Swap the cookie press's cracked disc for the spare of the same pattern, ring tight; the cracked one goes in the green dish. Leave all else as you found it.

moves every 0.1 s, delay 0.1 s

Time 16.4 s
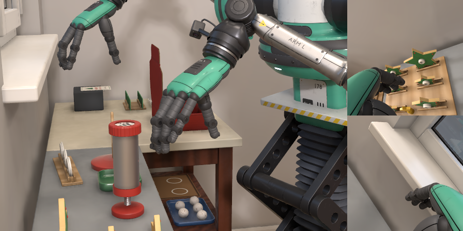C514 R452537542499600499418499443096t515488623i521606624m504606625r487607622l472604602e494474638 L503560465501600500583500556096t515512623i521394624m504394625r487393622l472396602e593543441

hold
Rm500498500
Ri498500500m500481499r500489501l500498501
Ri496500500m500456485r500458494l502476507
Ri495500500m502445462r502436467l506446496
Rm502458456r503449447l507439468
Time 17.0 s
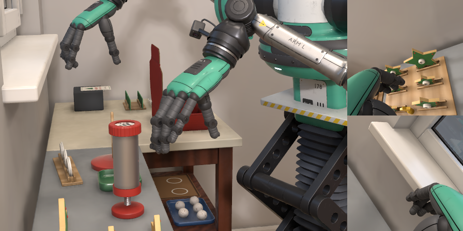C514 R452537542499600499418499443086t515488623i518605624m504573618r487578620l473590608e494474638 L502560465501600500583500556096t515512623i521394624m504394625r487393622l472396602e593543441

Ri498500500m502482468r502476456l505460455
Rl501489465
Rm500499494l500501483
Ri500499500m500500496r500501495
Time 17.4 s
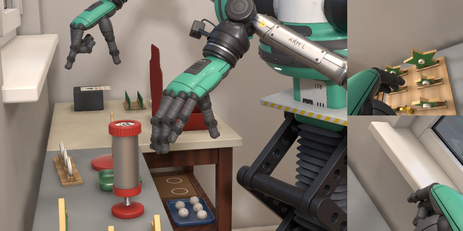C514 R452537542499600499418499443072t515488623i516605624m506544578r490539570l478539565e494474638 L502560465501600500583500556096t515512623i521394624m504394625r487393622l472396602e593543441

R501500500t500506501i500494501l501500497 L498502503502501501500
R502499499t500511501i500491501 L494507507504502504500
R504499498t500508501i499491501 L488514515509503508500
R506499498500499500500t500506500i500493500 L481521522515505512500
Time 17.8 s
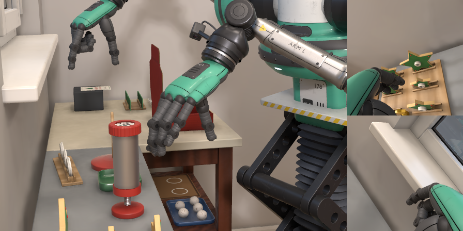C514 R452537542499600499418499443060t515496624i516597625m506544575r490540566l479539560e494473638 L500562467497600504584500554096t515512623i521394624m504394625r487393622l472396602e594544442

R508499497i500497500l500500499 L477525528519505516500
R509498496500499500500t500513501i500488501m500500498r500500498l500500498 L476525533522504520500
R511498495500498500500t500502500i499500500m500499500r500499500l500500499 L478523534524502522500
R513497494500498500500i500501500r500500501 L481520531525500523500
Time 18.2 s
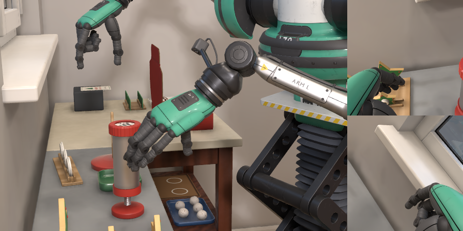C514 R456537541499600500419499442047t515504625i515588626m506544574r490540565l479539559e494472638 L489572481474590534587507550096t515512623i521394624m504394625r487393622l472396602e600554448

R514497494500498500500m500500501r500500501l500500501 L485516527525497523500
R515498494500498499500i500502500 L489513523524494523500
R514498494500498499500 L494512519524491523500
R514497494500498500500 L499510515524489523500
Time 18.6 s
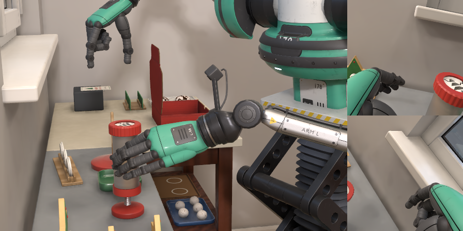C514 R462536538500600500421500439052t515501624i515592625m506544575r490540566l478539559e494471637 L482577493445560559580516558096t515512623i521394624m504394625r487393622l472396602e609566460

R513498494500498500500 L504509512522486523500
R512498495 L509508509522483522500
R510498496500499500500 L513508507521482520500
R508498497500499500500 L515508506518482518500
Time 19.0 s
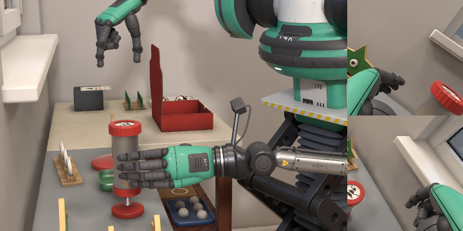C514 R467535536500600500422499437052t515501624i515592626m506544575r490540566l478539560e495468635 L483579498420517557559517579096t515512623i521394624m504394625r487393622l472396602e619578488

R505499498 L513506505514484515500
R504500498500499499500 L510503503510488511500
L506501502506493506500
L503500501503497502500
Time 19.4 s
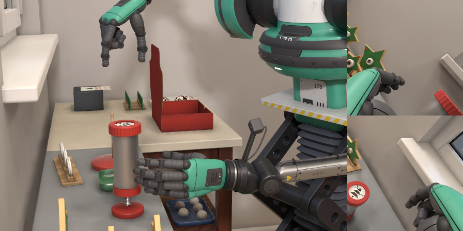C514 R470535535500600500423500436052t515501624i515592626m506544575r490540566l478539560e495467634 L487580499409491540539511591096t515512623i521394624m504394625r487393622l472396602e622578515

L501500500
R500499500
hold
hold
R497499503500501501500
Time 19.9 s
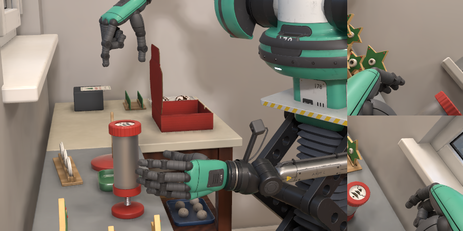C514 R470534535500600500423500436052t515501624i515592626m506544575r490540566l478539560e495467634 L488580499408490539538510592096t515512623i521394624m504394625r487393622l472396602e622578518

R493497508499503501500
R489495512499505501500
R486494517498507501500e506510514
R484494521498508501500e508513518
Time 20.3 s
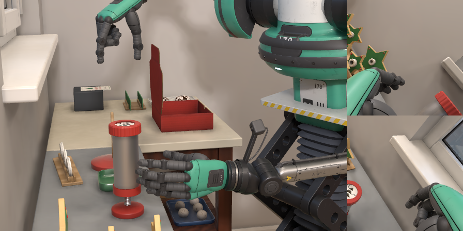C514 R466533538499600498420498441052t515501624i515592626m506544575r490540566l478539560e496469637 L488580499408490539538510592096t515512623i521394624m504394625r487393622l472396602e622578518

R484494523497509500500e508518521
R484496524497509499500e507523521
R486498523496509499500
R489501521496508498500
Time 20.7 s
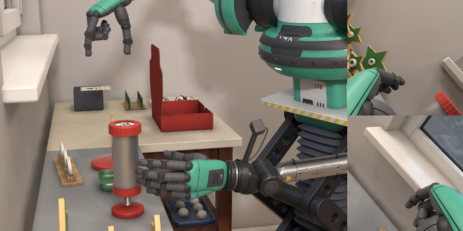C514 R459531548499600493412496452052t515501624i515592626m506544575r490540566l478539560e499478646 L488580499408490539538510592096t515512623i521394624m504394625r487393622l472396602e622578518

R492503516496507497500e500535514
R496506510496505496500e496538508
R500508503497502496500e493539504
R504510495497499496500e487539497
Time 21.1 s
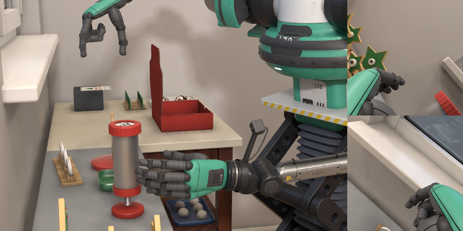C514 R456533554504599486408498460052t515501624i515592626m506544575r490540566l478539560e499494653 L488580499408490539538510592096t515512623i521394624m504394625r487393622l472396602e622578518

R508509487498497496500
R511507479499495497500e479538483
R514506475500493498500e477534476
R517502471501491499500e476525472
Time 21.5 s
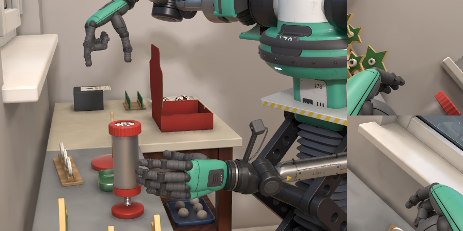C514 R460536547510598484410502456052t515501624i515592626m506544575r490540566l478539560e492510649 L488580499408490539538510592096t515512623i521394624m504394625r487393622l472396602e622578518

R519501470503490501500e476517470
R520498470503489503500e478511469
R520497473504489503500e480506469
R519496476505490504500e481501470
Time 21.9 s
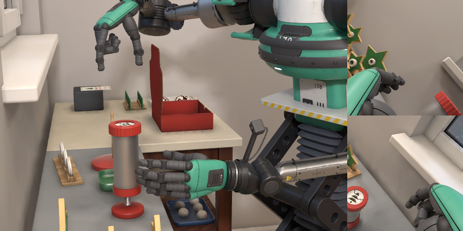C514 R468537535510599489418502442052t515501624i515592626m506544575r490540566l478539560e483519636 L488580499408490539538510592096t515512623i521394624m504394625r487393622l472396602e622578518

R517496479505491505500e484497473
R515496482504492505500e488496476
R512496486503494505500e491495481 L500499500
R510497490503495504500e493495485
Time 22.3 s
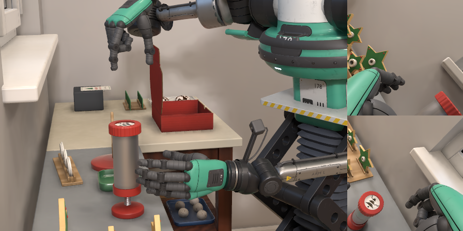C514 R475535527504600497426501433052t515501624i515592626m506544575r490540566l478539560e476518624 L488580499408490539538510592096t515512623i521394624m504394625r487393622l472396602e622578518

R507498494502497503500e495497490
R503499497501498501500e498498495
R501500499
R500499500500500500500
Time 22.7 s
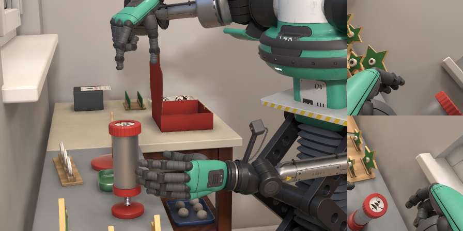C514 R477534524500600500429500429052t515501624i515592626m506544575r490540566l478539560e474517619 L488580499408490539538510592096t515512623i521394624m504394625r487393622l472396602e622578518

hold
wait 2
Le501501494
Le501502487
Le502502484
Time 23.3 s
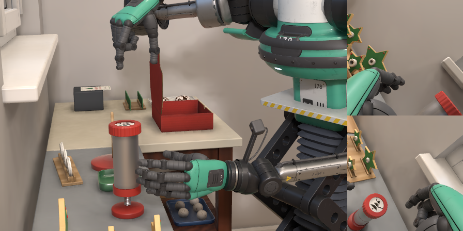C514 R477534525500600500429500430052t515501624i515592626m506544575r490540566l478539560e474517619 L488580499408490539538510592096t515512623i521394624m504394625r487393622l472396602e622578517

L500499500e501501483
Le501501482
Le500501479
L500500500e500501476
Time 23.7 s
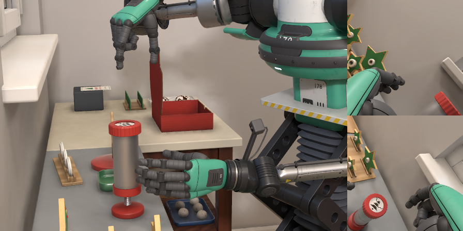C514 R477534524500600500429500430052t515501624i515592626m506544575r490540566l478539560e474517619 L488579499408490539538510592096t515512623i521394624m504394625r487393622l472396602e623578510

Le499500474
L499499499e497499470
Le495498466
Le493496462
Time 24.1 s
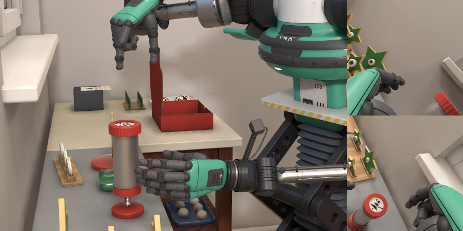C514 R477534525500600500429500430052t515501624i515592626m506544575r490540566l478539560e474517619 L488580499408490539538510592096t515512623i521394624m504394625r487393622l472396602e623578498

Le491493460
L500499500500500501500e487491459
L500499500e484489460
R501500499500501500500 L498500501e483489466
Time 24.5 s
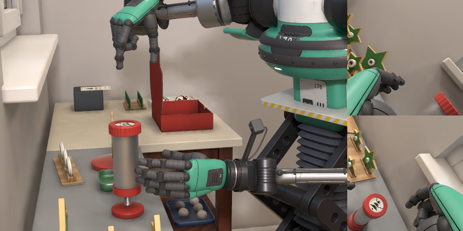C514 R477534525500600500429500430052t515501624i515592626m506544575r490540566l478539560e474517619 L488580499408489539538510592096t515512623i521394624m504394625r487393622l472396602e619576481

R501500497500505500500 L492500504e483495484
R500501494500510500500 L485501509e483503502
R500502490500518500500 L477501515e478508513
R501503485500525501500e490493463 L470501517e472508517
